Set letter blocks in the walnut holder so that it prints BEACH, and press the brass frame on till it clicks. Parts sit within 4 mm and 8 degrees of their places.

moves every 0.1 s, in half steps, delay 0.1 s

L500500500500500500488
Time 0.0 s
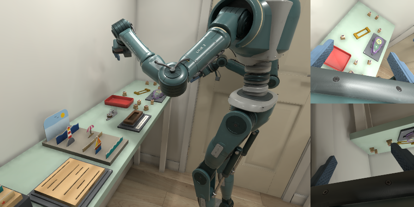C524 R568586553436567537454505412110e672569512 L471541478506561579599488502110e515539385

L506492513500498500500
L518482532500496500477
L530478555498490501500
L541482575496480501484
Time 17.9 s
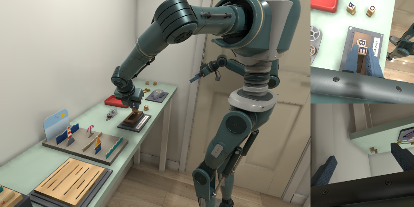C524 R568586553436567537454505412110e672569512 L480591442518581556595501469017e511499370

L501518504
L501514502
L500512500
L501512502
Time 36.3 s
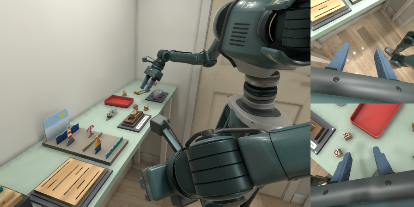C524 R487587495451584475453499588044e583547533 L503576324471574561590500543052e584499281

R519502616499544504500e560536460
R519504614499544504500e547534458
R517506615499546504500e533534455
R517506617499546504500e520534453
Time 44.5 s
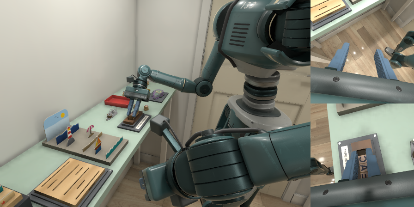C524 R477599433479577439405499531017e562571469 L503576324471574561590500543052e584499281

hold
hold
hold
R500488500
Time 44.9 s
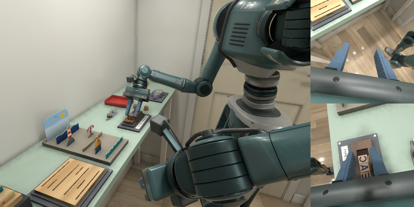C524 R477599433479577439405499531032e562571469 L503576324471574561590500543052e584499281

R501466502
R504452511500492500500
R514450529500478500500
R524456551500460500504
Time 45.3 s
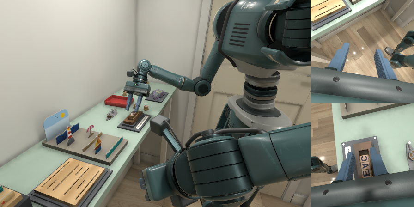C524 R477591435482577439404499527032e560571469 L503576324471574561590500543052e584499281

R532464567499446498500e459480588
R536472579497438499506e457468621
R535480583497436499500e461456624
R534484586499436498500e464444614
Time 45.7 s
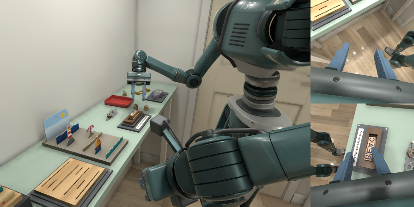C524 R484584450508576436401499487038e552566487 L503576324471574561590500543052e584499281

R534488586499438498500e465436599
R530490587497436497504e466432586
R527492590497436497500e466430571
R523494591499438498500e465420565
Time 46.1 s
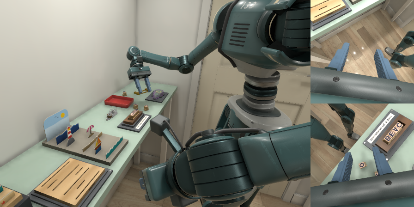C524 R491581469538575446418499442042e545553509 L503576324471574561590500543052e584499281

R522496592499438498500e465410559
R518498595499436498500e464406549
R515500598499436498500e466410535
R511500604499436498503e469418521
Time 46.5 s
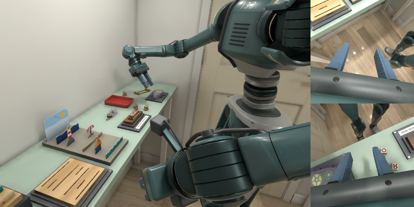C524 R496580489559575469454499411042e537534522 L503576324471574561590500543052e584499281

R508502607501436497500e474430509
R506504608501436497500e480448505
R502504609499436498500e489460506
R497506613499436498500e491462505
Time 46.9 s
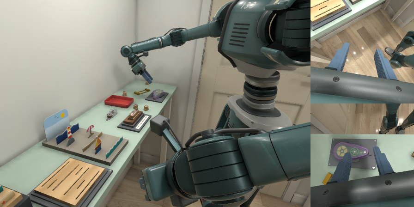C524 R498580512568574500500500400045e531519525 L503576324471574561590500543052e584499281

R495508614501436497500e496466508
R491510620502434499500e507476514
R489512620500434500500e514486521
R486514619499436498500
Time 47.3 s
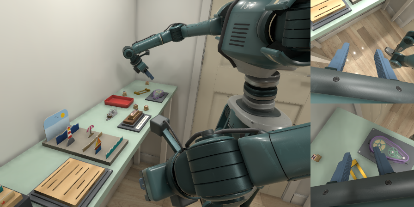C524 R496582538561573531546500411045e531512527 L503576324471574561590500543052e584499281

R485518620501436497500
R481524617502438499500
R481530617500440500500
R484534607500446500500
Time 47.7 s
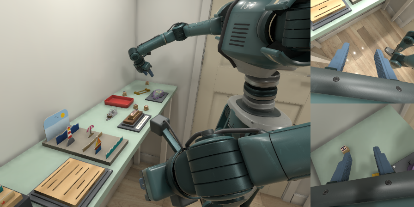C524 R493586564541572556581499441045e536511532 L503576324471574561590500543052e584499281

R485540590501452502500
R487546566501464502500
R494552536500480500500
R496552514500490500500
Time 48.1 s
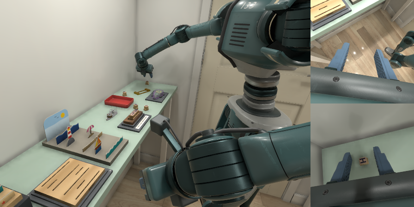C524 R491594582523572566595500468045e541514535 L503576324471574561590500543052e584499281

R499544503
R499528498
R499514498
hold
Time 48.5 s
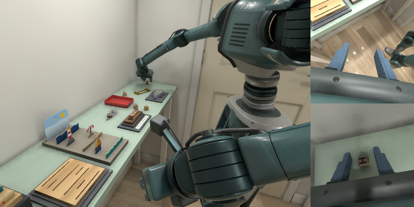C524 R491602583521572567596499471045e539519532 L503576324471574561590500543052e584499281

hold
hold
R497500499501500502485
R497502497499500503460
R497502499499500503460
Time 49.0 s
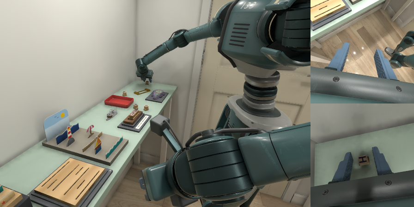C524 R490603582520572567596500471036e538520531 L503576324471574561590500543052e584499281

R500502500
hold
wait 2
R500498500
R501482497
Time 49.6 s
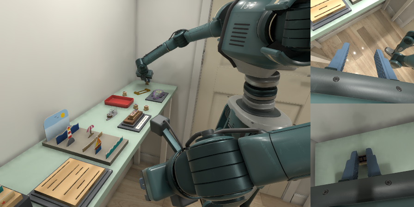C524 R490603582520572566596501471017e539520532 L503576324471574561590500543052e584499281

R502462493500504500500
R507446470500516500500
R509440442500530500500
R515444414499542498500e481476494
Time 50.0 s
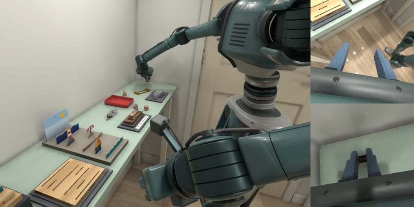C524 R491596579523572565594501466017e540515535 L503576324471574561590500543052e584499281

R517454397499552498500e475482483
R517462386500556500500e467494478
R517470380500560500500
R516474376499562498500
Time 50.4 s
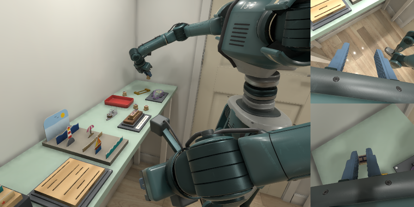C524 R494585558544573553576501435017e536511532 L503576324471574561590500543052e584499281

R515480374499564498500
R514484376499564498500e476502474
R512486377500566500500e476488479
R508486377500566500500e479482482
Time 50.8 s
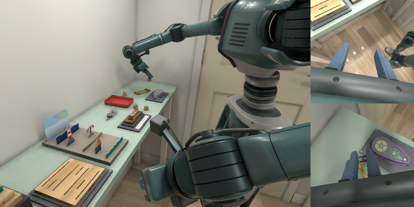C524 R497581532563573528540501408017e531513527 L503576324471574561590500543052e584499281

R505490380500566500500e485488486
R502494383498566501500e494498494
R497496382498568501500e503506501
R495498387498566501500e509512507
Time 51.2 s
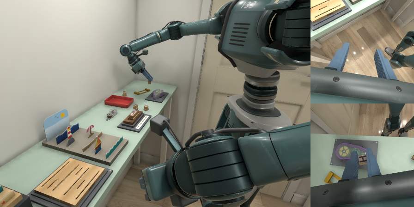C524 R497578506568573495492501400017e528510524 L503576324471574561590500543052e584498281

R491498389497566499500e512510511
R485500391498568501500e515510514
R480502395500568500500e520518514
R478504400500568500500e520516514
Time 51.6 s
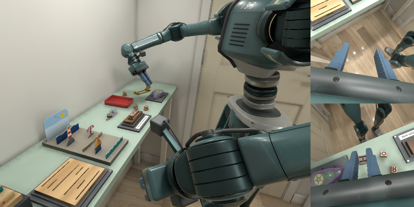C524 R495577482558573463446500416017e530512526 L503576324471574561590500543052e584499281

R475506399498568501500e518508515
R472508402498568501500
R469510405498568501500
R465512406498568501500
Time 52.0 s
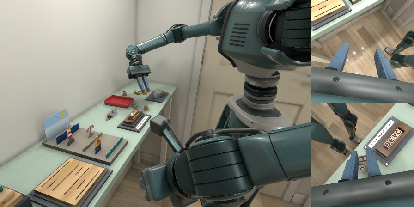C524 R490578461534573440413500451017e533514529 L503576324471574561590500543052e584499281

R463516411500566500500
R462522416500564500500
R463528420501562502500
R467530431501554502500e469492471
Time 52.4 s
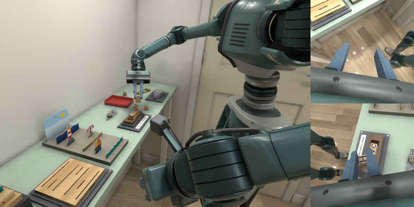C524 R482581442502573431400500497017e533516528 L503576324471574561590500543052e584499281

R473532442498544501500e464490464
R481532462498528501500e472496469
R491528480499514503500
R497518492
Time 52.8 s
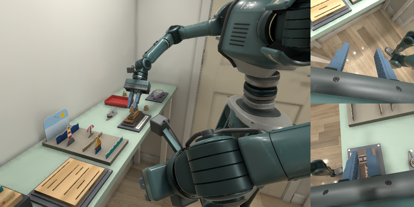C524 R476588430480572434404500528017e526515521 L503576324471574561590500543052e584499281

R500506500500502500500
hold
hold
R492502496500502500500
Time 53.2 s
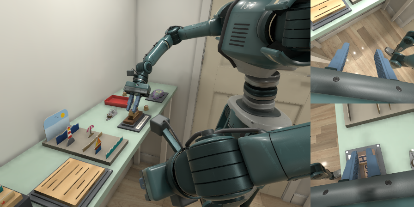C524 R476590429478572434405500531017e526516520 L503576324471574561590500543052e584499281

R487504494
R490506495
R496508499
R499514504
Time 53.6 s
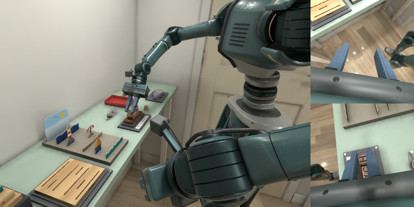C524 R474591428478572434405500532017e525517519 L503576324471574561590500543052e584499281

R501518504
R501518502
R501514502
R500512500
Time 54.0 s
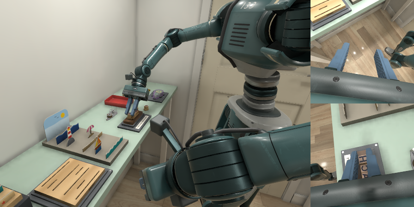C524 R474595429478572434405500532017e525519518 L503576324471574561590500543052e584499281

R500510500
R500512500
R500514500
R500516500
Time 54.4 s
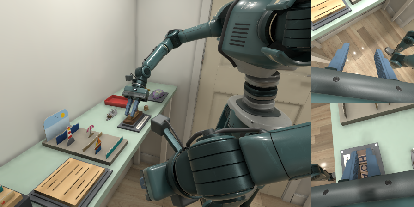C524 R474595429477571434405500532017e526520518 L503576324471574561590500543052e584499281

R500518500
hold
hold
R500506500
R500496500502500499500
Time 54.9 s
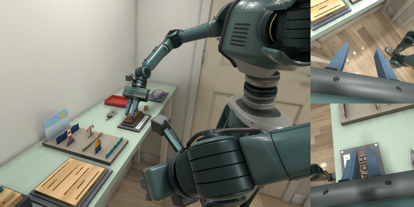C524 R474595429477571433405499532017e526521518 L503576324471574561590500543052e584499281

R498482501500500500500
R498468501
R500466500
R500472500e498476507
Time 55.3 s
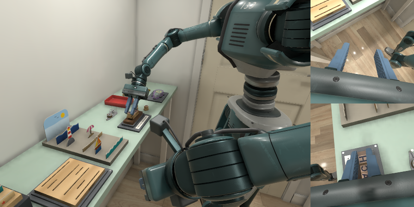C524 R474592429477571434405499532017e526518519 L503576324471574561590500543052e584499281

R500486500
hold
R502500499
hold
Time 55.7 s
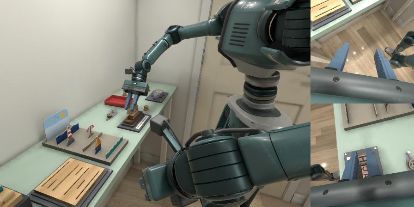C524 R474588429477571434405500532017e525515520 L503576324471574561590500543052e584499281

R500502500
R501512496
R502522493502500499500
R503526497
R501524504
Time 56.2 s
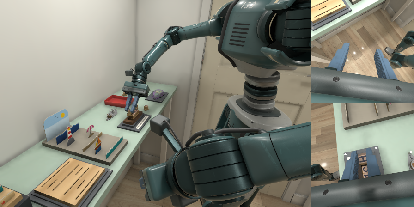C524 R475590428478572434405500532017e525517519 L503576324471574561590500543052e584499281

R499518504
R501514502
R500512500
R500512500
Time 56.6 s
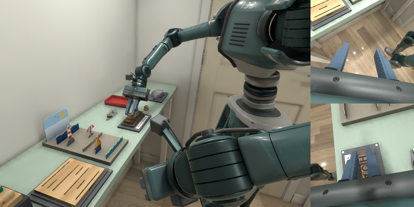C524 R475595429478572434405500532017e525519518 L503576324471574561590500543052e584499281

R499510498
R499514498
R499516498
hold
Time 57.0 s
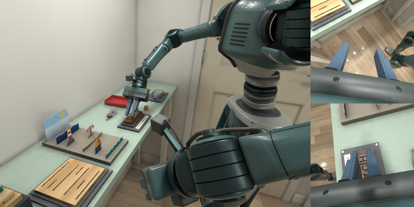C524 R475595429477572434405500532017e526520518 L503576325471574561590500543052e584499281

hold
R500506500
R500494500500500500500
R499478498
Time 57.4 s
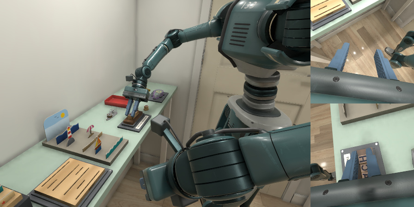C524 R475596429478572434405500532017e526520518 L503576324471574561590500543052e584499281

R499466498
R503468501
R501474502e498478507
R500484500
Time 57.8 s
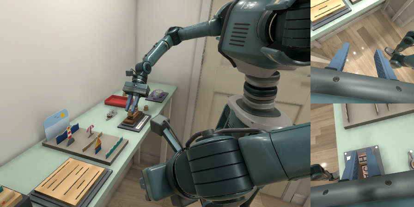C524 R475589429477571434405499532017e526517520 L503576324471574561590500543052e584499281

hold
hold
hold
R497514499502500499500
R497526497504500499500
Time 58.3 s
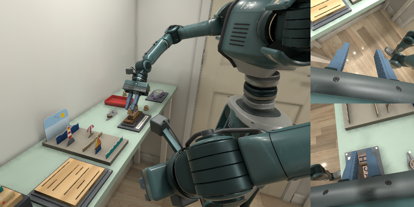C524 R475588429477571434405499532017e525515520 L503576324471574561590500543052e584499281

R499528498
R501524502
R501518504
R501514502
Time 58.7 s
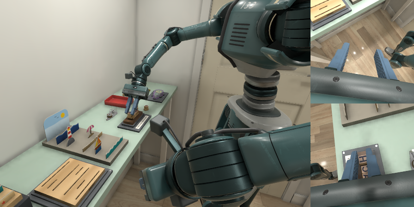C524 R475593428478573435405500532017e525518518 L503576324471574561590500543052e584499281

R500512500
R499510498
R499508498
R499508498
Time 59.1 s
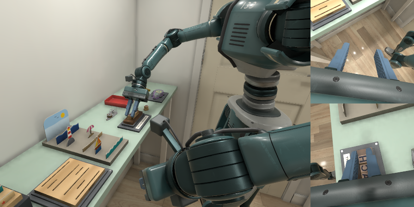C524 R475596429478573435405499532017e525520517 L503576324471574561590500543052e584499281

R499508498
hold
hold
R499502498
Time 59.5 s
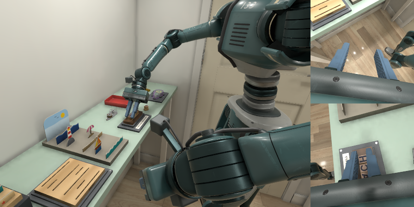C524 R475597429478573435405500532017e525520517 L503576324471574561590500543052e584499281

hold
hold
R499500498500500500515
hold
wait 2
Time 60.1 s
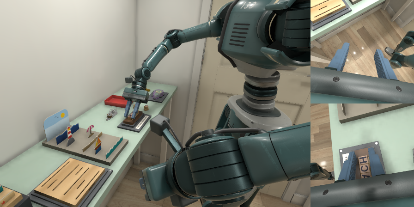C524 R475597428478573435405500532032e525520517 L503576324471574561590500543052e584499281

R501498502
R501480502
R499462504500500500505
R499460522500502500500
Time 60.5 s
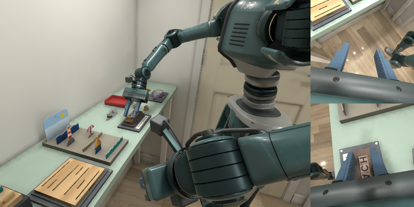C524 R475596429478573435405500532032e525519518 L503576324471574561590500543052e584499281

R499468547500506500505e521474537
R498478573500510500500e536478549
R498484592500512500505e549484557
R499490600500512500500e558490558
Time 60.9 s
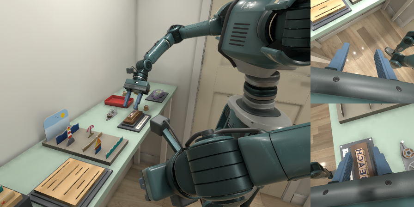C524 R474589438475573436407499536041e530514525 L503576324471574561590500543052e584498281

R498494603498512501505e561496553
R498496603497512499500e560500545
R496498605499512498504e558498539
R498502604500512500500e554494534
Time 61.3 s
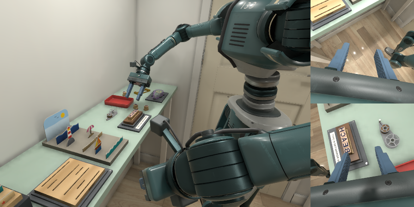C524 R474587461469572438411500545051e543513537 L503576324471574561590500543052e584499281

R498506604500512500505
R497506607500512500500
R497508607500512500500
R498510603498514501500
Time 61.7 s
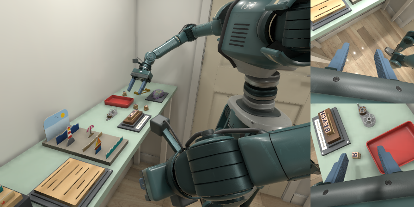C524 R474588487463572442415500553060e556512544 L503576324471574561590500543052e584499281

R496514605500514500500
R496518605500512500500
R497522601500512500500
R499530594500512500500
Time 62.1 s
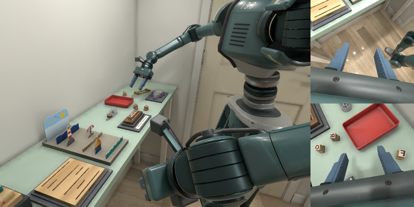C524 R473590507458572445420500560060e561513546 L503576324471574561590500543052e584499281

R497536582500510500500
R497544558500508500500
R499548534
R501542515
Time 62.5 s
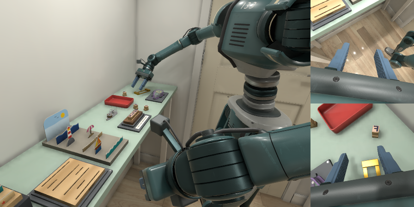C524 R473599525454572448425500567060e560519544 L503576324471574561590500543052e584499281

R499532504e498528488
R500516500
hold
R498500501
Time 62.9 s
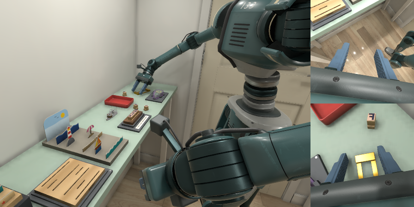C524 R473605527454572448425500567060e559523542 L503576324471574561590500543052e584499281

hold
R500500500500502500496
R499504503
R498508505500504500500
R498506505
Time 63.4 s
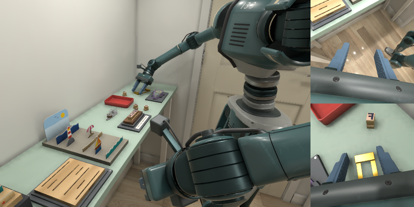C524 R473605527453572449426500568056e559524542 L503576324471574561590500543052e584499281

R499502503
hold
R499500498500500500460
R499500498500500500460
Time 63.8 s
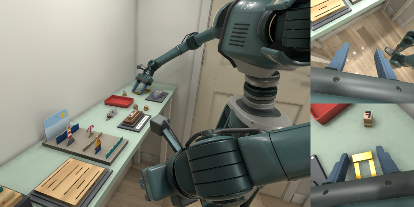C524 R473606528453572449427500568056e559524542 L503576324471574561590500543052e584499281

R500500500500500500460
R500500500500500500460
R500500500500500500460
hold
